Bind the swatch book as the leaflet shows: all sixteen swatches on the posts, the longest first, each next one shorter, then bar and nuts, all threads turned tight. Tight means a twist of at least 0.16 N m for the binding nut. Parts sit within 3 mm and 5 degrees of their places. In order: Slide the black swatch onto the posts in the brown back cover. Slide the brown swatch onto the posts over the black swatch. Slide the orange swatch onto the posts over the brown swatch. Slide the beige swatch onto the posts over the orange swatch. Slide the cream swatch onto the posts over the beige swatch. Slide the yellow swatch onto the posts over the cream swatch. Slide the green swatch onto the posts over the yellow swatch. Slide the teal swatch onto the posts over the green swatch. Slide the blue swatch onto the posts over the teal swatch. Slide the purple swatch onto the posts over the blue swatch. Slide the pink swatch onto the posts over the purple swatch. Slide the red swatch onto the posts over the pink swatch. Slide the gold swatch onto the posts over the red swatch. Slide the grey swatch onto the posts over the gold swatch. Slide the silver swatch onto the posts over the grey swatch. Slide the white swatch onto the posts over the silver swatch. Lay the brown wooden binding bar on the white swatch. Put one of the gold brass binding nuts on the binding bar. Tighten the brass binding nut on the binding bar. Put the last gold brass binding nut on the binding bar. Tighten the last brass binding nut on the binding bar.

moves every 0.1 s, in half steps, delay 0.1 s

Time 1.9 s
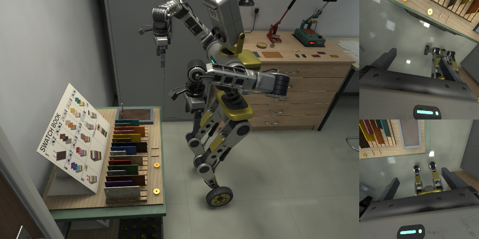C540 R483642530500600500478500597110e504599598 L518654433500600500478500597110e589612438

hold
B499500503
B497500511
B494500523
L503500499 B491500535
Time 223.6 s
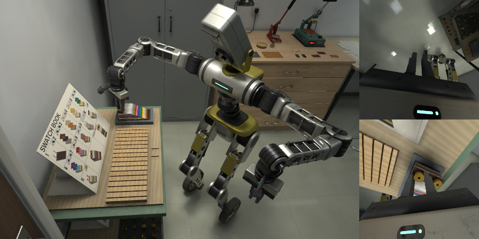C540 R432703509500600501437500578025e459644575 L572685370500600500429500570014e637642400

R500500500500610500500e502496504
R500500500500618500490
R500500500500620500500
R500500500500620500500
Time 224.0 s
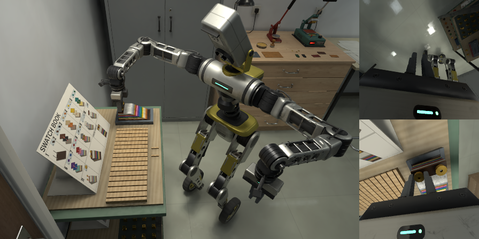C540 R432703509501600500514500599025e459644575 L572685370500600500429500570014e637642400

R500500500500620500500e502494501
R500500500500620500500
R500500500500618500500
R500500500500618500500
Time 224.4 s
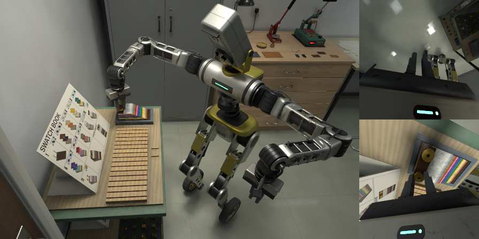C540 R432703509501600500586500552025e460644575 L572685370500600500429500570014e637642400

R500500500502620501500
R500500500500620500500e500494497
R500500500500620500500
R500500500500620500500
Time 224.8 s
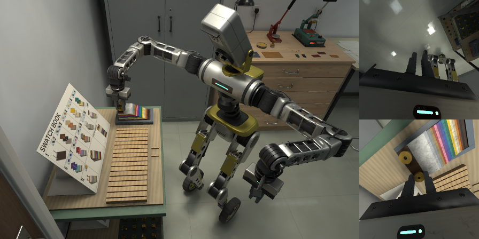C540 R432703509500600499594500466025e460644576 L572685370500600500429500570014e637642400

R500500500500620500500
R500500500500620500500
R500500500500618500500e500494497
R499500502500618500500
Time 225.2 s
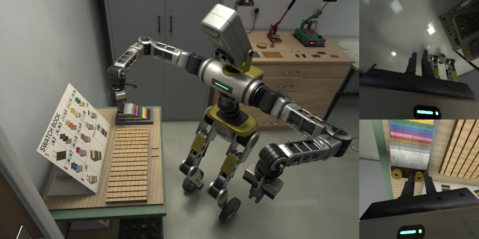C540 R432703509500600499532500405025e460644576 L572685370500600500429500570014e637642400

R499500502500620500500
R499500502500620500500
R499500502500620500500
R499500502500620500500e500494497
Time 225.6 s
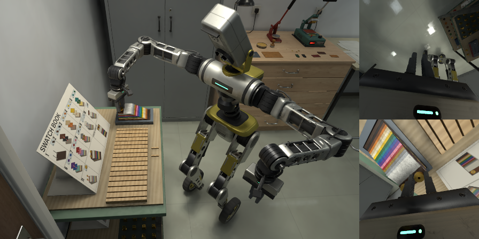C540 R432703509499600500447500415025e460644576 L572685370500600500429500570014e637642400

R499500502500618500500
R500500500500604500500
R499500502500582500500
R499500502500548500500
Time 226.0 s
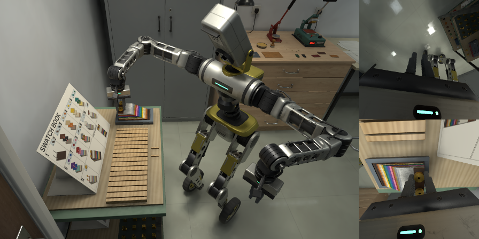C540 R432703509500600500402500479025e460643575 L572685370500600500429500570014e637642400

R499500502500512500510
R499500502500470500500
R500500500500434500500
R500500500500406500500e500496497
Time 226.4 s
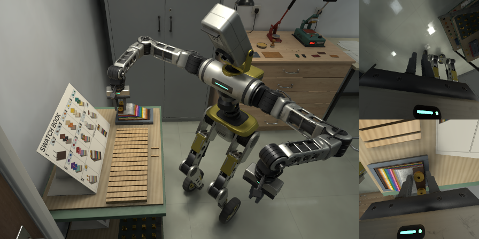C540 R432703509500600500403500477035e460643575 L572685370500600500429500570014e637642400

R500500500500390500500
R500500500500382500500
R500502500500380500500
R501500498500380500500
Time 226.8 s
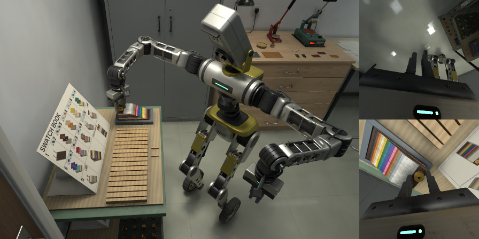C540 R432703509500600500450500413035e460643576 L572685370500600500429500570014e637642400

R500500500500380500500e500498500
R500500500500380500500
R500500500500380500500
R500500500500382500500
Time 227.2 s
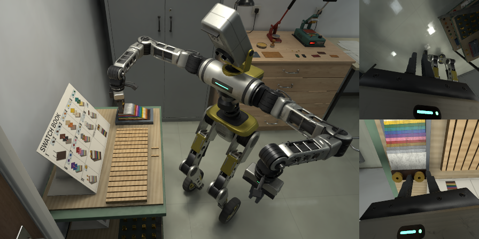C540 R432703509500600500537500407035e460643576 L572685370500600500429500570014e637642400

R500500500500382500500e502498504
R500500500500380500500
R501500498500380500500
R500500500500380500500
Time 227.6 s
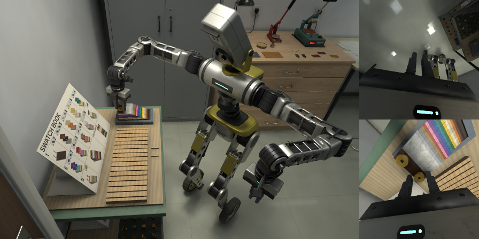C540 R432703509500600500595500470035e460644576 L572685370500600500429500570014e637642400

R500500500500380500500e502498504
R500500500500380500500
R500500500500380500500
R500500500500382500500
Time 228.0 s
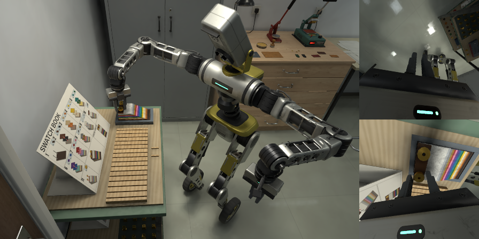C540 R432703509500600500583500556035e460644576 L572685370500600500429500570014e637642400

R500500500500382500500e500498500
R500500500501380498500
R500500500501380498500
R500500500500380500500
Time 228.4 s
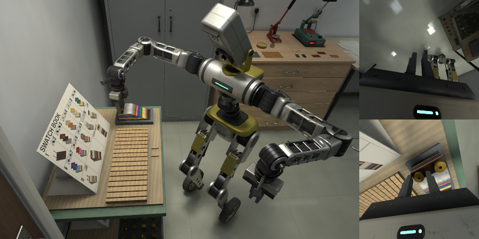C540 R432703509500600500509500600035e459644575 L572685370500600500429500570014e637642400

R500500500500384500500e502498504
R500500500500398500500
R500500500500418500500
R500500500500452500500
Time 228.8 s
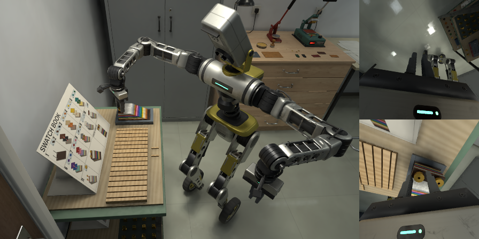C540 R432703509500600500435500576035e459644575 L572685370500600500429500570014e637642400

R500500500500482500500
hold
hold
R500500500500534500483
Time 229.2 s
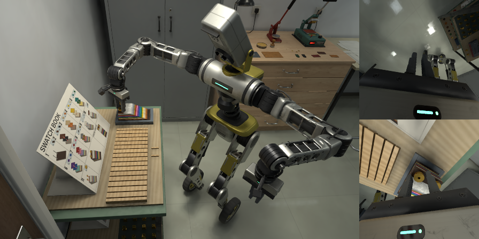C540 R432703509500600500424500565035e459645575 L572685370500600500429500570014e637642400

R500500500500570500500
R499500502500596500500e500494497
R499500502500610500500
R500500500500618500500
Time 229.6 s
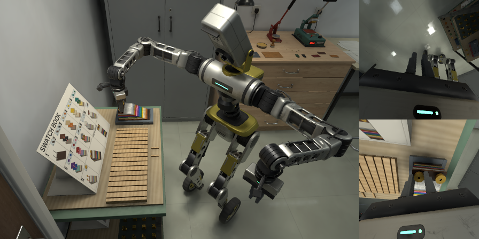C540 R432703509500600500469500595025e459644575 L572685370500600500429500570014e637642400

R500500500500620500500
R499500502500620500490
R499500502500620500500e502492501
R499500502500620500500
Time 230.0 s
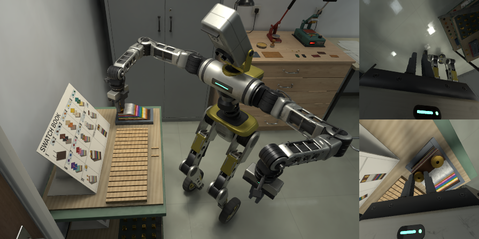C540 R432703509501600500555500584025e459645576 L572685370500600500429500570014e637642400

R499500502500620500500
R499500502500620500500
R499500502500620500500
R499500502500620500500
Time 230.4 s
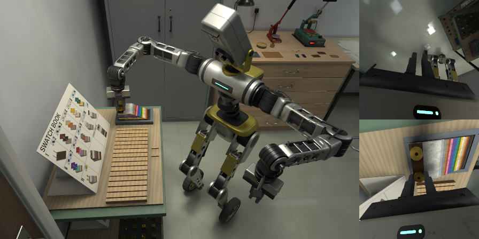C540 R432703509500600499600500510025e460644576 L572685370500600500429500570014e637642400

R499500502500620500500e502492501
R499500502500618500500
R499500502500618500500
R499500502500620500500
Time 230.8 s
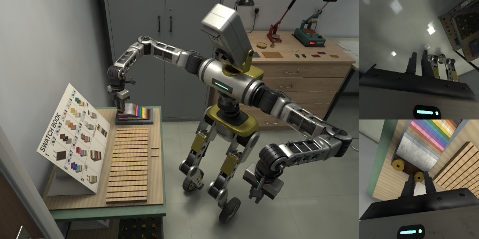C540 R432703509500600499571500429025e460643576 L572685370500600500429500570014e637642400

R500500500500620500500
R500500500500620500500
R500500500500620500500e500494497
R500500500500620500500
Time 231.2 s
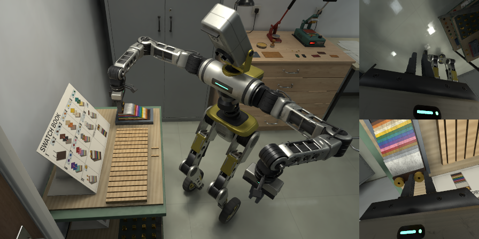C540 R432703509499600500489500401025e460644576 L572685370500600500429500570014e637642400

R500500500500620500500
R500500500500620500500
R500500500500616500500
R500500500500602500500e500494497
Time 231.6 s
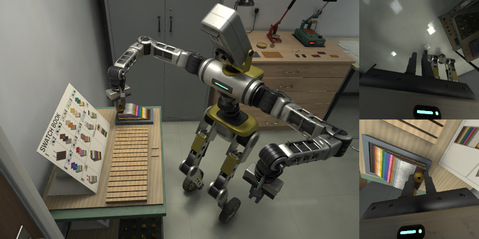C540 R432703509499600500416500446025e459643575 L572685370500600500429500570014e637642400

R500500500500582500500
R500500500500550500500
R500500500500514500510
R500500500500470500500
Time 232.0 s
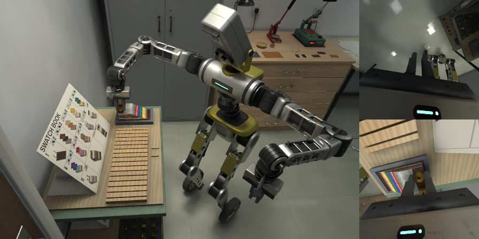C540 R432704509500600501400500493025e459643575 L572685370500600500429500570014e637642400

R500500500500434500500
R500500500500408500500
R500500500500392500500e500500500
R500500500500384500500
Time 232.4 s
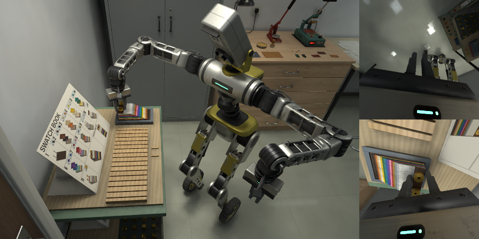C540 R432703509499600500417500444035e459643575 L572685370500600500429500570014e637642400

R500500500500382500500
R500502500500382500500e502498504
R500500500500382500500
R500498500500382500500
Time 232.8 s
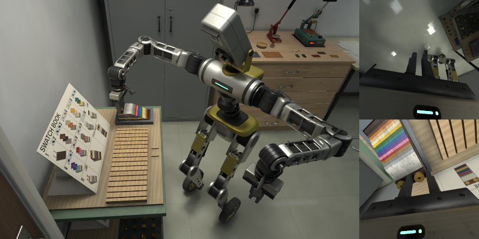C540 R432704509499600500491500400035e460643576 L572685370500600500429500570014e637642400

R500500500500382500500
R500500500500382500500
R500500500500382500500e500496497
R500500500500382500500
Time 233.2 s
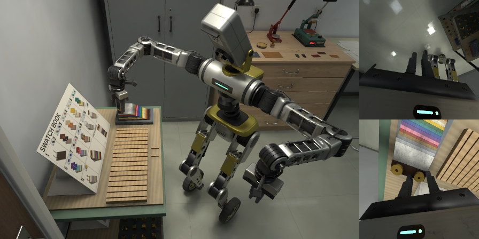C540 R432703509500600500571500429035e460644576 L572685370500600500429500570014e637642400

R500500500500382500500
R500502500500382500500
R500500500500382500500
R500500500500384500500e500498500
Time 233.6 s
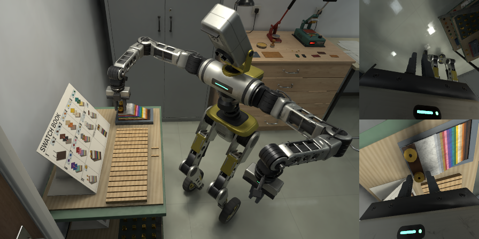C540 R432704509500600499600500510035e460644576 L572685370500600500429500570014e637642400

R500500500500384500500
R500498500500382500500
R502500501500384500500
R500500500500398500500
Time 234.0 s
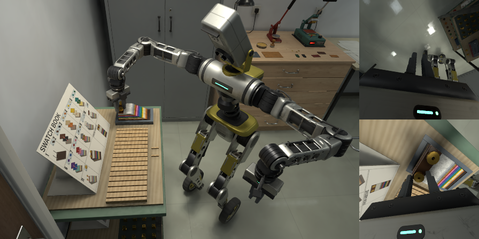C540 R432703509500600500556500583035e459644576 L572685370500600500429500570014e637642400

R499502502500418500483e500494497
R500500500500452500500
hold
hold
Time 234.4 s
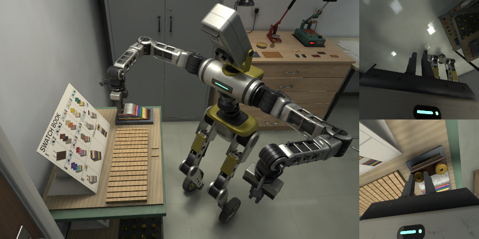C540 R432704509500600500510500599023e460644576 L572685370500600500429500570014e637642400

R500498500500500500493
hold
R500498500500500500504
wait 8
R499496502500530500500
R499496502500562500500
R500496500500584500500
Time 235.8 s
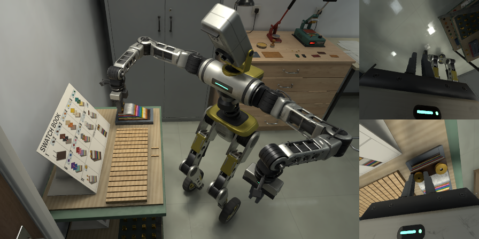C540 R432704509500600500518500598023e459644575 L572685370500600500429500570014e637642400

R500498500502598501500
R500498500503604500500
R500496500501606498500e500494497
R500496500500606500500
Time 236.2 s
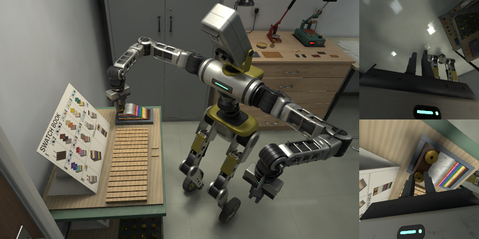C540 R432704509501600500577500564023e459644575 L572685370500600500429500570014e637642400

R500496500502606501500
R500496500502606501500
R500496500502606501500
R500496500500606500500e500494497
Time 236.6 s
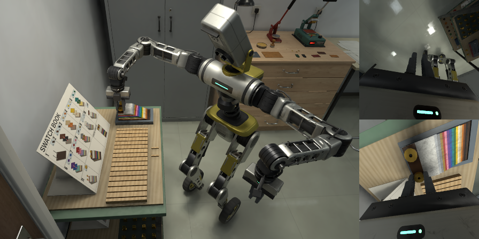C540 R432704509500600500599500490023e459644575 L572685370500600500429500570014e637642400

R500496500500606500500
R500496500502606501500
R500498500502606501500
R500498500502606501500
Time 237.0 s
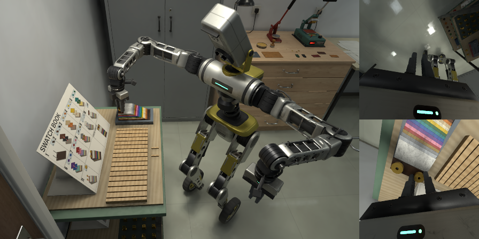C540 R432704509501600500563500422023e459644575 L572685370500600500429500570014e637642400

R499496502500606500500e502492501
R499496502500606500500
R500496500502604501500
R500498500502592501500
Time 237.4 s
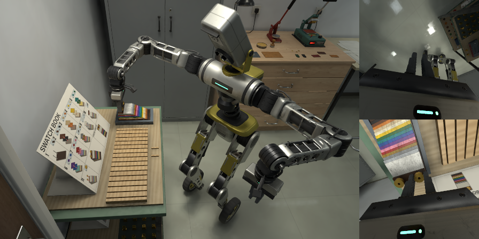C540 R432704509501600499489499401023e460643576 L572685370500600500429500570014e637642400

R500498500502574501500
R500498500501544498500
R500498500501518498500
hold
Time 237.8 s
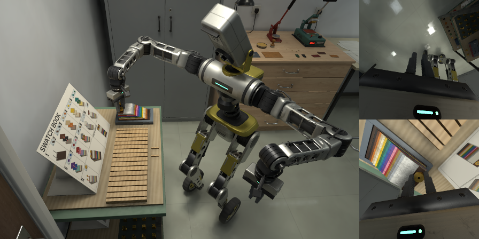C540 R432704509500600500441500419024e459643575 L572685370500600500429500570014e637642400

hold
R500498500500502500515
hold
hold
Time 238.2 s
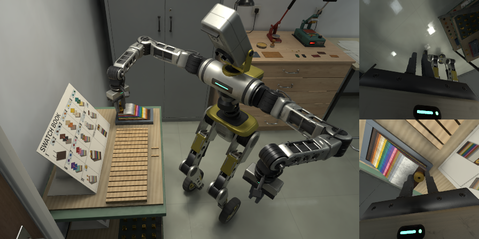C540 R432703509500600500440500420039e459643575 L572685370500600500429500570014e637642400

hold
R502498501
R502486501
R503470502
R519452511
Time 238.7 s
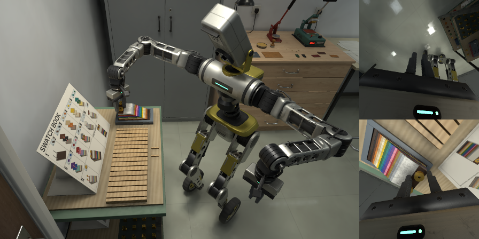C540 R432702509501600500439501421039e460643575 L572685370500600500429500570014e637642400

R538438522
R556434535
R568438542500500500531
R575452544
